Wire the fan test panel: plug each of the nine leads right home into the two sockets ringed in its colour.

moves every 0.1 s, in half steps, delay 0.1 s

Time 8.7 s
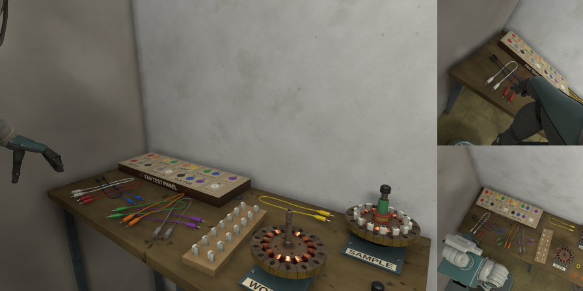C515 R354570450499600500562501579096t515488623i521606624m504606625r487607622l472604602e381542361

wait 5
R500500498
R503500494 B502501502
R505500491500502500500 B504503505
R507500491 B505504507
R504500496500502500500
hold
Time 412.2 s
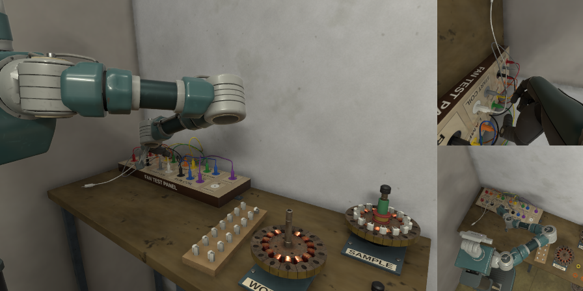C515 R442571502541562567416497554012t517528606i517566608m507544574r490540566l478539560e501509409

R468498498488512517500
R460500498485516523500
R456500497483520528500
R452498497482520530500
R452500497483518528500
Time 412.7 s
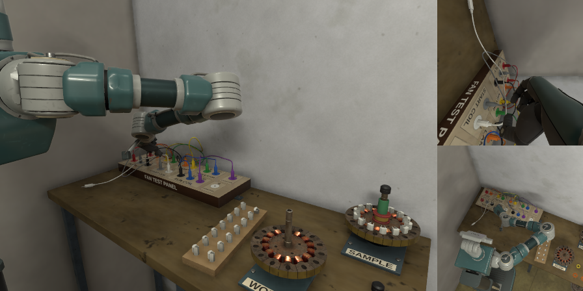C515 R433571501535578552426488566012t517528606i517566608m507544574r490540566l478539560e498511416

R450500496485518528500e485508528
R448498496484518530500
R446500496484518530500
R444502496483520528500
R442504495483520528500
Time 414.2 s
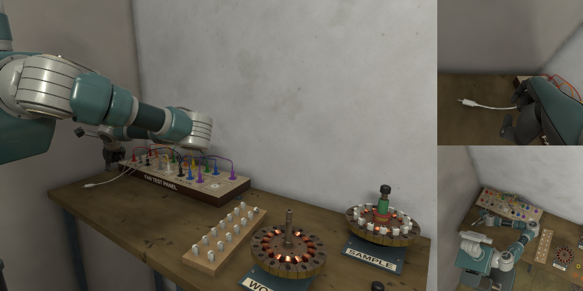C515 R387585497472596505484490598012t517528606i517566608m507544574r490540566l478539560e477539431

R446532496487518529500e469550492
R456534495487518525500
R470532497490514519500
R486528498495508511500
R494516499497504506500
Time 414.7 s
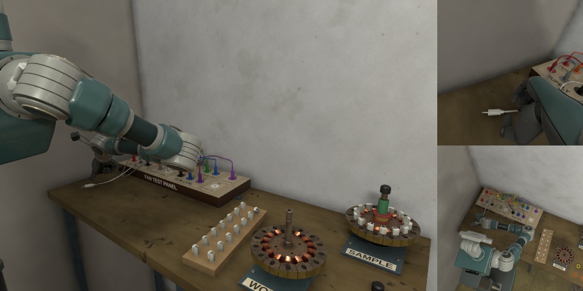C515 R375593496452588500500500600012t517528606i517566608m507544574r490540566l478539560e471550429

hold
R498500498
hold
R498500498500498500500
R494502499500494500500
R490504501500488500500
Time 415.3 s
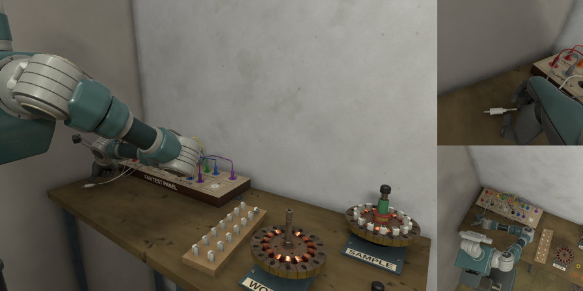C515 R375594496450587500500500600012t517528606i517566608m507544574r490540566l478539560e471550428

R484508500500478500500
R482510502500470500500
R480512502500466502500e502458536
R478512502500466502500e497452542
R480512500500468502500e491450543
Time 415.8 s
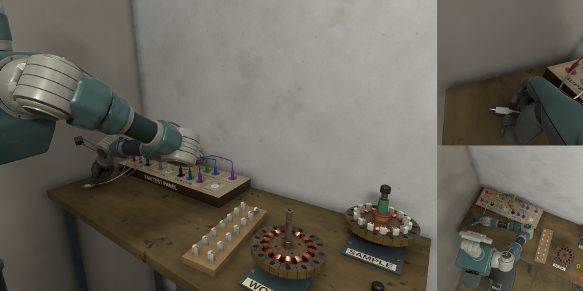C515 R372597496451586490480500598012t517528606i517566608m507544574r490540566l478539560e471544434

R482512500500470500500e487452541
R488514501500480500500e486468531
R492518499500490500500
R494518497
R498516498500498500500
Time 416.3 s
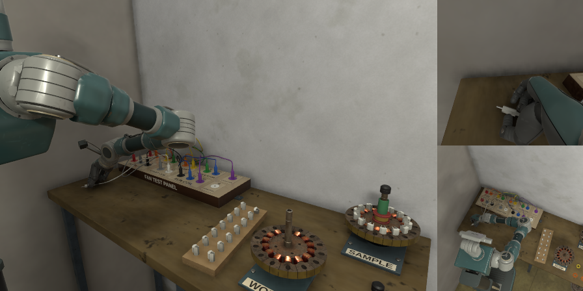C515 R368601496453586479459500591012t517528606i517566608m507544574r490540566l478539560e468536442

R498514498
R498510500
Rm499500501
hold
R498508498t499500501
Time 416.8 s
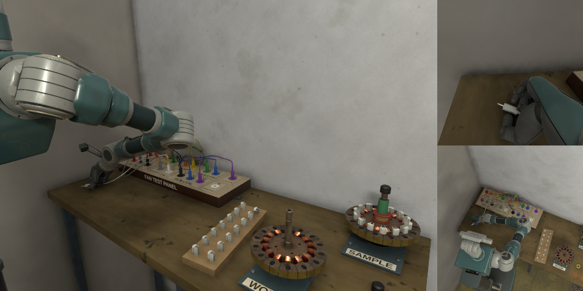C515 R368603496453586479458499591012t518528606i517566607m506543573r490540566l478539560e467536443

hold
Rt499502501i500498501
R498504498t499505501i500496501
R498500498i500495500
Ri500495500
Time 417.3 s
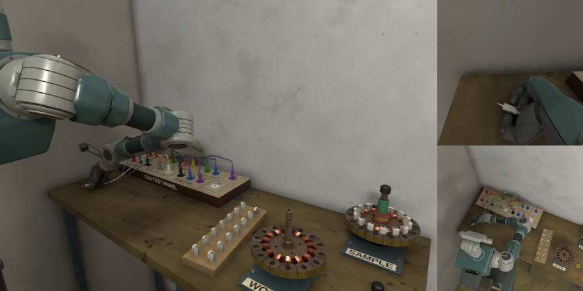C515 R368602496453586479458500591008t518531607i518564608m506543574r490540566l478539560e467536443

Ri501495500
Rt500502500i501495500
Ri501495500
Rt500500499i500499499
Rt500502498i500497498m500500499r500500499l500500499
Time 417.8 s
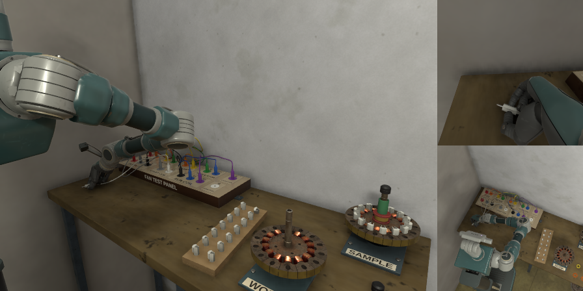C515 R368602496453586479458500591003t518533607i519558609m506543574r490540566l478539560e467536443

Rt500504498i501495498m501500497r500500497l501500497
Rt500503499i501496499
Ri500497499m500500497r500500497l501501497
Rm500500497r500500497
R496494498r500501498
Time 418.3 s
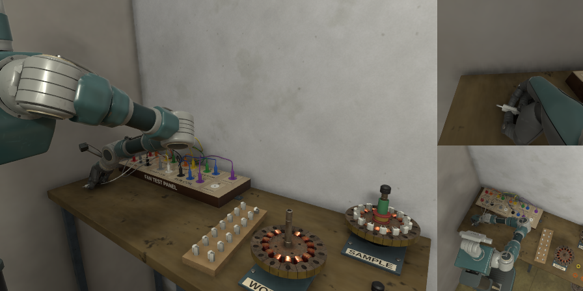C515 R368602496453586479458500591002t518533606i519557608m506543571r490540563l479539557e467536442

R498488498l500501499
R498482500r500501499
R498482500
R496478500
R496476498
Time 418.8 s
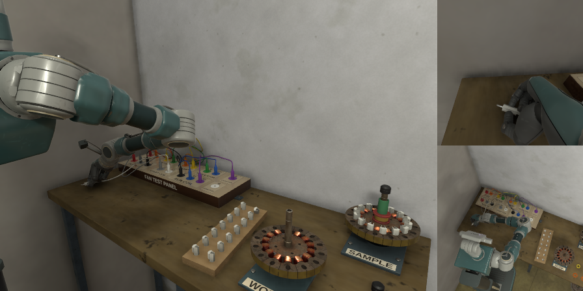C515 R368599496453586479458500591002t518534606i518557608m506543569r490541561l479541555e469534443

R498476498
R498476498
R498484500
R496494500
hold
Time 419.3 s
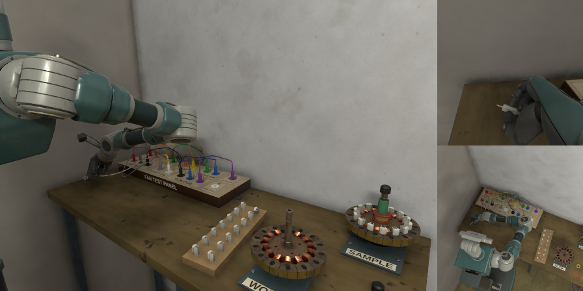C515 R368594496453586479458500591002t518534606i518557608m506543569r490541561l479541555e470532443

hold
R502482498500500498500
R508462497500500496500t500504498i501495498m500501499r500501499
R519436496503498494500t500505498m500500497r500501498l500500498e522450504
R527420493505496491500i501494497r500501497e530432503
R543414491508496485500t500506498i501494497m500500497e537422496
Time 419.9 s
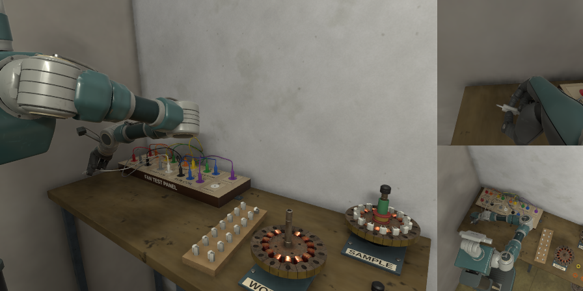C515 R371584495456588480458500591002t518534606i519557608m507544567r490542559l478541554e474523443

R558420486510496479500t501507497i501493496m500501497r500501498l500501498
R570426484513494475500t501508496i502492496r499501498
R576432482513492473500t501509495i502491495m500501498
R578436483513492473500t501510495i502490494
R578438483513492471500t501511495i501489494
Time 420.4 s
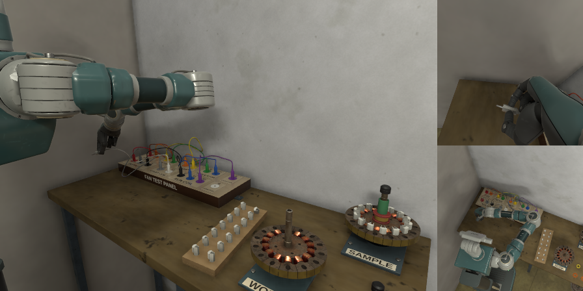C515 R390564492476596488453499588001t517534606i519556608m507545563r490543556l478542551e486503436

R580440483515492472500e540428448
R583446481517492472500e537434442
R587458480518492470500
R591470480518492470500t502510495i502491494
R593484480519492470500t502511494i502490493
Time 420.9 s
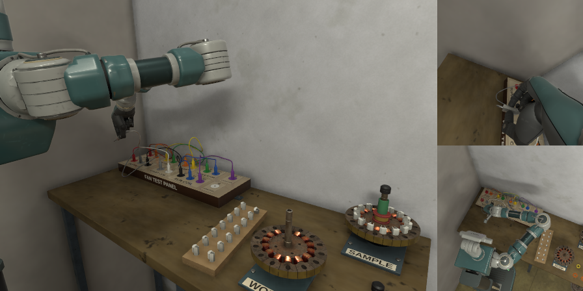C515 R414550487503600503447499585001t517534606i519556608m507545563r489543556l478542551e496488419

R593498478519492470500
R591508478519492470500t501508496i501493496l500500499e531502421
R591512480521492470500t501504498i501495498e528504417
R591514480521492470500e524516414
R591514478521492470500e523526406
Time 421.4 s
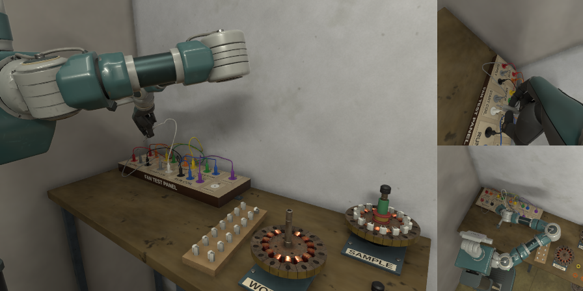C515 R441551482528593523440499580002t518534606i518556608m507545563r489543556l478542551e504489398

R593518478521492470500i501495497e517532403
R593522478523490472500e510532396
R591526478523490472500
R591532480525492473500
R591536480525494473500
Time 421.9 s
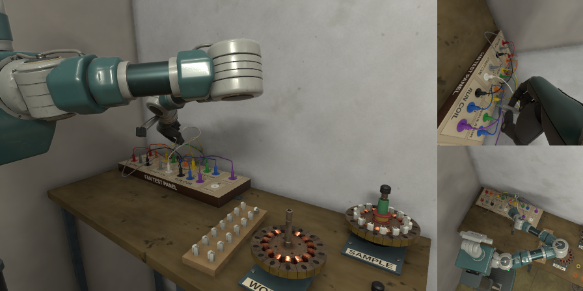C515 R467556477548576544434499575002t518534606i518557608m507545563r489543556l478542551e506498371

R589540480525494475500
R581542481523492476500
R572544484521492478500
R554550488516494484500
R533558492509498489500
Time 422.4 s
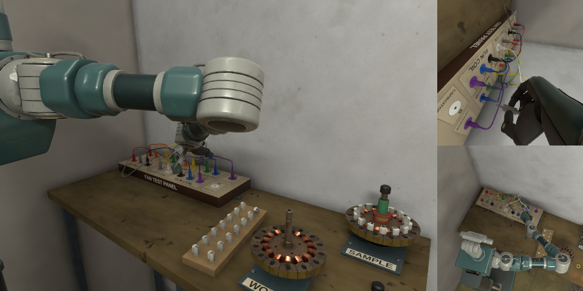C515 R490567473559553561429499570002t518534606i518557608m507545563r489543556l478542551e503506357

R515554496505498494500
R502544498
R498526500502500498500
hold
hold
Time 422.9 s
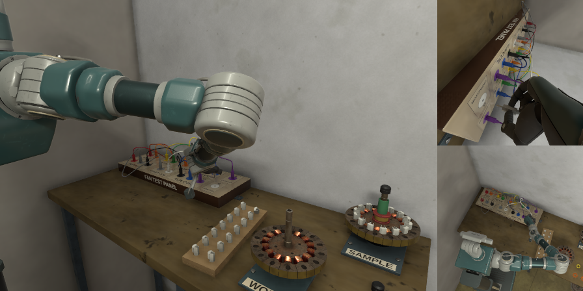C515 R494578472560549563428499570002t518534606i518557608m507545563r489543556l478542551e503510359

hold
hold
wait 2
R498496500
hold
hold
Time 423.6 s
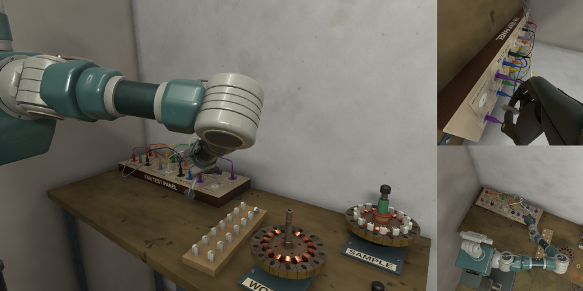C515 R494578472560549563428499570002t518534606i518557608m507545563r489543556l478542551e503510359

hold
R496510502500500502500
R496522502500500504500
R496528500502500504500e503506512
R496524500502500504500e501508508
R496516500e499510508
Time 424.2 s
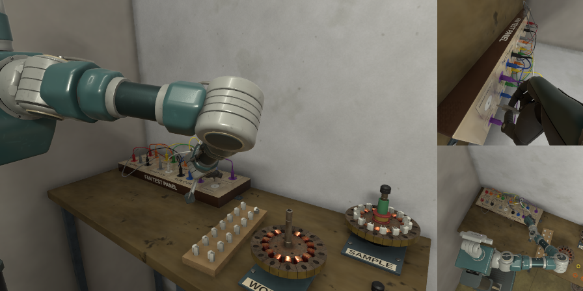C515 R494583472559550563428497570002t518534606i518557608m507545563r489543556l478542551e503512361

R496514498
R496512498
R494512497
R496508500
hold
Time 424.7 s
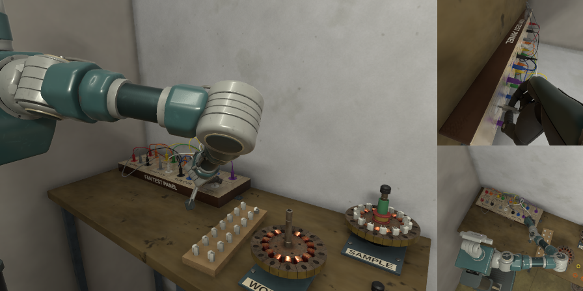C515 R494587472559551563428496570002t518534606i518557608m507545563r489543556l478542551e503513362

Rt501505498i502493496
Rt501506497i502492495
R496500500t501508497i502491495
Rt501509496i501490494
Rt501511495i501489493l501500501
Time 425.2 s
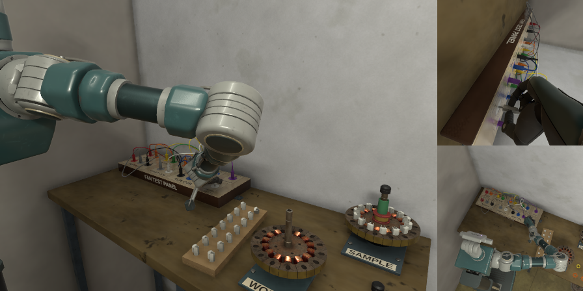C515 R494587472559551563428496570002t517534606i520556608m507545563r489543556l478542551e503513362

R498502496t503518490i503483488m500500501
R499506494t503519489i504482487
R501510494t504521487i505480485
R500514496t504523485i505478483m500500499
R498516496t504524485i506477482
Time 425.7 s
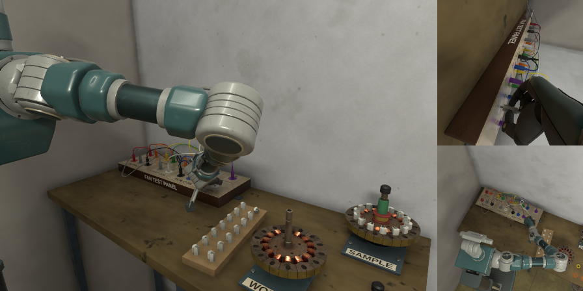C515 R494588472559550563428496570001t517535606i518557608m507545564r489543556l478542551e503514362

R499520494
R499520494
R499520494i506476481
hold
Rt505523484i506476482
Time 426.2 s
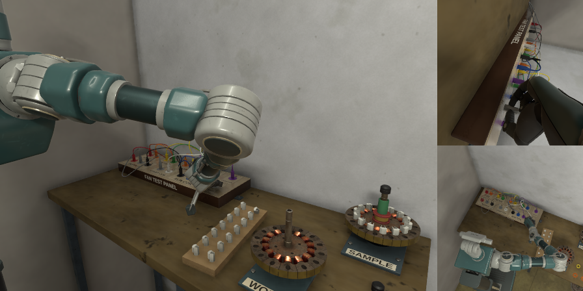C515 R494590472559550564428495570000t516536606i518557608m507545562r489543556l478542551e503515363

R499514494
R498508496
R496500496
R496496498
R496494498
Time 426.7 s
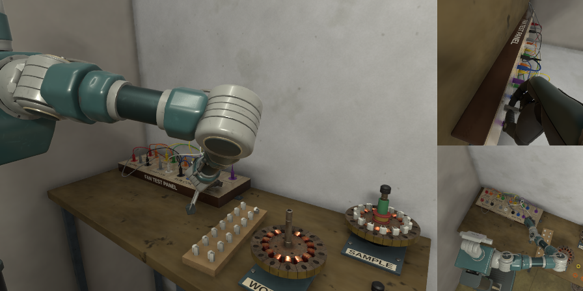C515 R494589472558551563428496570000t516536606i518557609m507545562r489543556l478542551e503515362

R496496498
R496498498
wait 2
Rt502515491i503484490
Rt500503499i500497499
Rt500499500i500501500
Rt500498500
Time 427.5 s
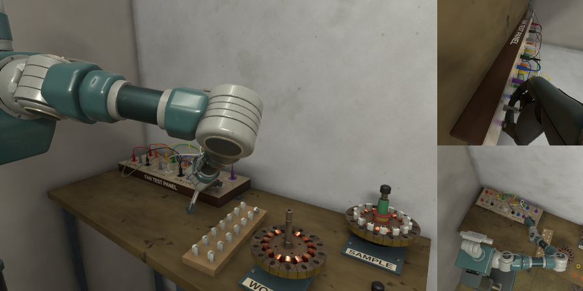C515 R494589472559551563428496570002t517535607i518558609m507545562r489543556l478542551e503515362

Rt500498499i500501499
Rt500497500i500502499
Rt500493501i499508499m500499503r500499502l500499501
Rt500494500i499508498m500499506r500498504l501497503
Ri499505499r501497504l501498505
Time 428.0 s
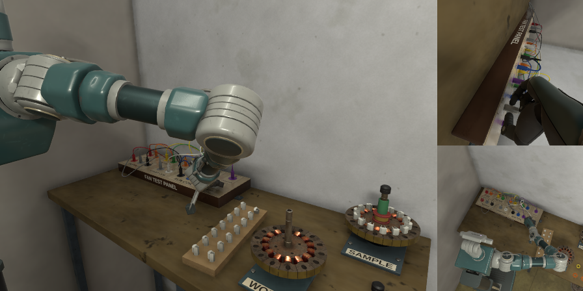C515 R494589471559551563428496570011t517529607i517566608m507544565r490542558l478540552e503515362

Rt501499500i500501500m500500506r500499505l500499503
Rm500500506r500499504l500500502
Ri500499500r500500504l500500502e497508494
Rm500500503r500500502e493516487
Rr500500502l501500502e492520483
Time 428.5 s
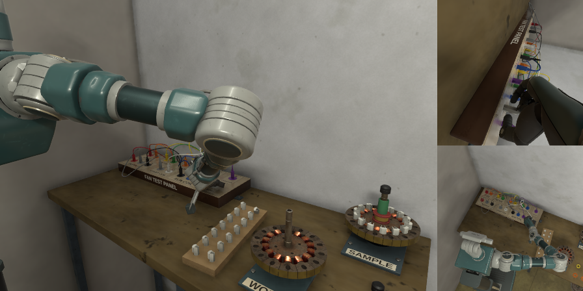C515 R494589472559551563428496570013t517527607i517567608m507544573r490540565l478539557e502516361

Rl501500502e492520485
R496498500e493516487
Re493514487
Rl500500501e491518487
Re491518489
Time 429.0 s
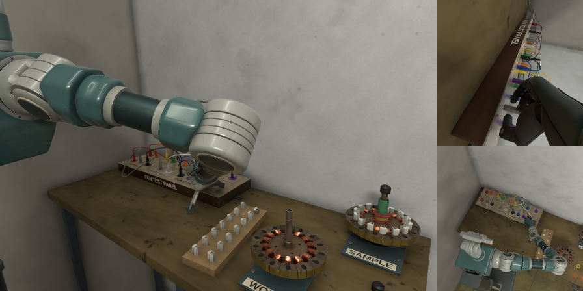C515 R494589472559551563428496570013t518528607i517566608m507544574r490540566l479539559e500521357

Re490520485
Re489520487
Re489520487
Re489520489
hold
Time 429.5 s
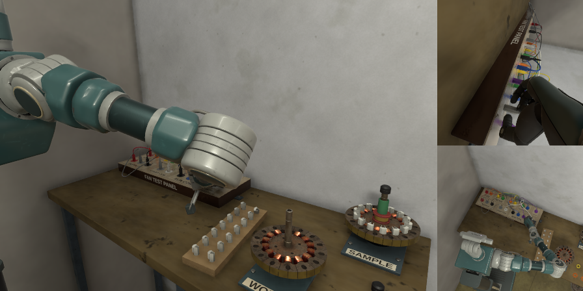C515 R494589471558551563428496570012t518528607i517566608m507544574r490540566l478539560e498525354

R496496500500502500500
R491494495
R483492488
R478484479498500502500
R476468477496500504500
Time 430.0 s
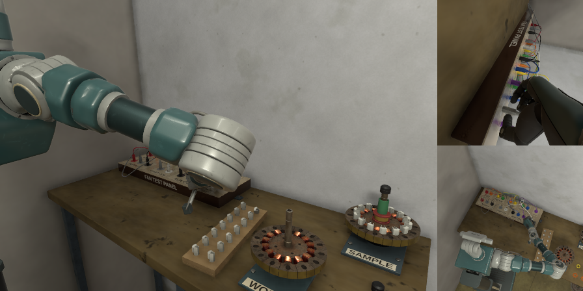C515 R492588469559552562429496570012t518528607i517566608m507544574r490540566l478539560e498523352

R482446482493500505500
R487426490491498509500
R492426495489498509500
R494442495491500507500
R499468494493498505500
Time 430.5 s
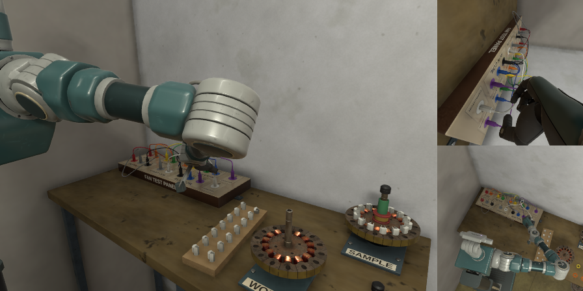C515 R489572466555560559428497570012t518528607i517566608m507544574r490540566l478539560e500509349

R503486490493496505500
R509498489491494505500
R510500487491494505500
R510500487491494505500
R512500485491492505500
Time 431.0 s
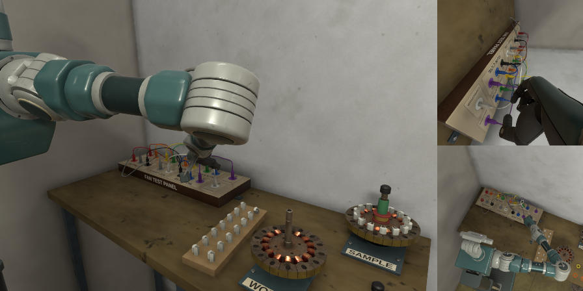C515 R491571463549566557425498566012t518528607i517566608m507544574r490540566l479539560e499505347

R512498487491492505500
R514500485489494505500
R512502481489492505500
R512500481489490507500
R512498483487488507500
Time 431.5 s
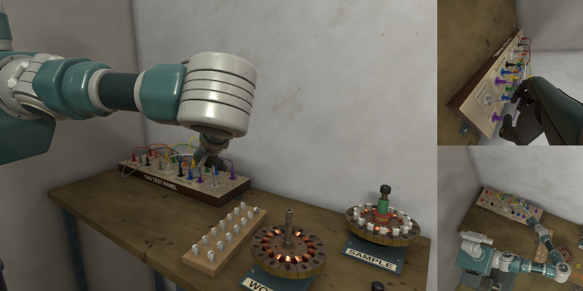C515 R496571458541574554421500561012t518528607i517566608m507544574r490540566l479539560e498502345

R516498480485486508500
R527498471479482510500
R535498462475478511500
R537498460473478511500
R539498460471478511500
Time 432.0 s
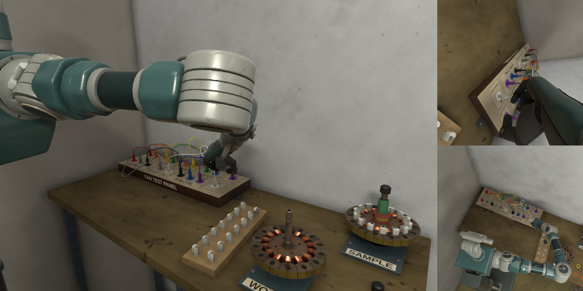C515 R503571450525586544411502546012t518528607i517566608m507544574r490540566l478539560e498502345

R541500458469478509500
R541504458469480509500
R541514456469480509500
R543522457469480509500
R543528455469478509500
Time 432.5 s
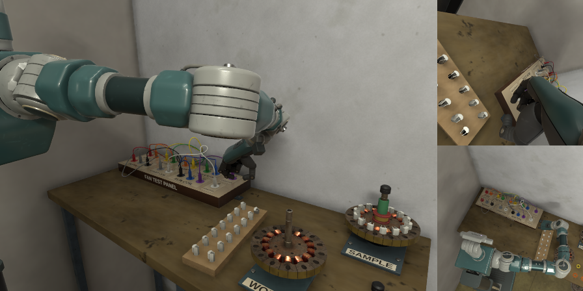C515 R514574438510597523404504527012t518528607i517566608m507544574r490540566l479539560e501507353

R541530456471478509500
R539532460473480509500
R530530467477484507500
R516526480481488504500
R505518491488494501500
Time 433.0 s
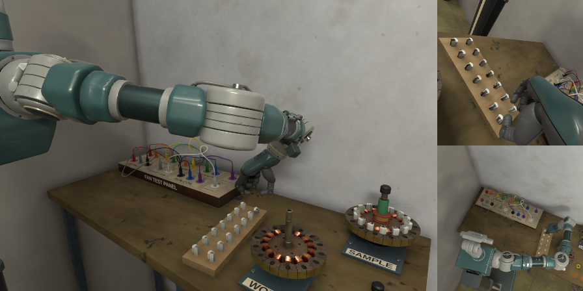C515 R523583428500600502401500510012t518528607i517566608m507544574r490540566l479539560e504514365

hold
hold
hold
hold
hold
R498502500
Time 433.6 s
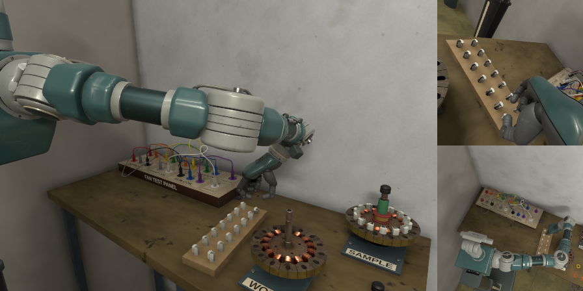C515 R523584428500600500400500509012t518528607i517566608m507544574r490540566l479539560e504515366

hold
R496500500500498500500
hold
hold
hold
Rt510505502i500506503m499500505r500500501
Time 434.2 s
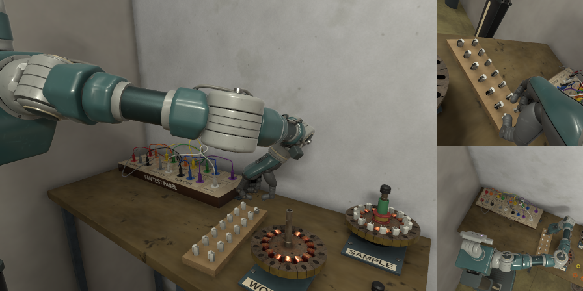C515 R523584428500600500400500509012t518528607i517566608m507544574r490540566l479539560e504515366

Rt533521500i500533510m498508528r500499513l500501503
Rt545539490i501558502m497548551r497523546l498505526
Rt538553476i506560491m498593534r493573549l489538544
Rt512556467i508543480m500595502r493603515l485575528
Rt491541474i508521485l485574503
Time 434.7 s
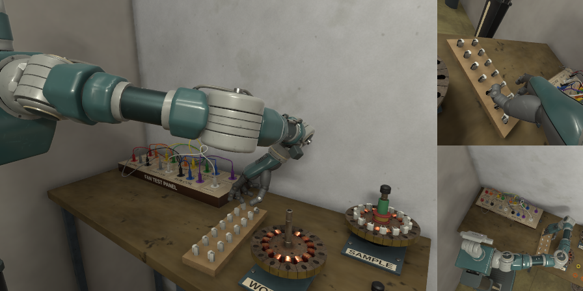C515 R523584428500600500400500509034t571582588i522634605m503627622r484606620l473575605e504515366

Rt489521485i505507494l488543485
Rt492504499i500497504m500499501r500508493l497512490
Rt497488509i492467524m499463517r501482513l499498501
Rt491473514i490435529m500415504r503435519l504463514
Rt480461510i494418518m502407468r506405488l512429498
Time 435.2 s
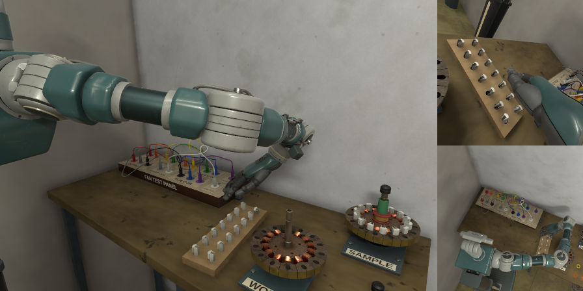C515 R523584428500600500400500509002t555591584i518611622m504605626r484618616l463608597e504515366

Rt468455497i499441504m503439450r506422453l515430469
Rt475468496i501467496l506460459
Rt486482495l505490471
Rm500499496r501499493
R498500498t498498498i500496499r500500496l501500496
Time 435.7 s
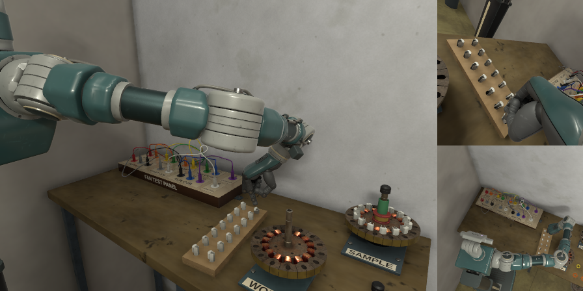C515 R523584428500600500400500509000t524546582i517550625m506544575r490540569l477538562e504515366

R500508500t498498499i500498499l501500498
R502518500t498498499
R502524502
R498524500t499500499
R496520498
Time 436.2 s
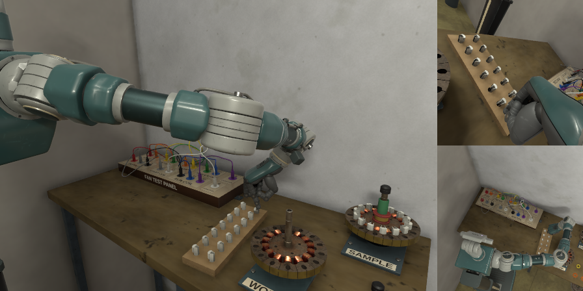C515 R524589428500600500400500509000t522544581i518546624m506543575r490540566l478538560e504517368

R496518498i500502501
R498518502i500502501
R498516504
R497508506
R497500508
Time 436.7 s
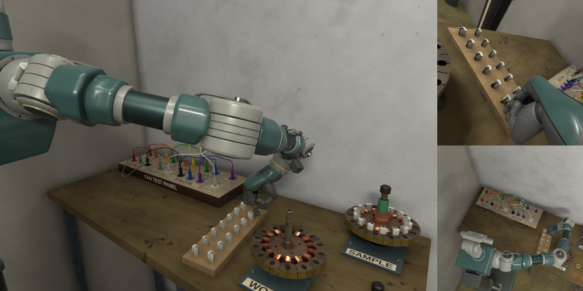C515 R524593429500600500400500509000t522544580i518548624m506543575r490540566l478538560e503519370

R497498510
R499498510
R499498508
R497498508
hold
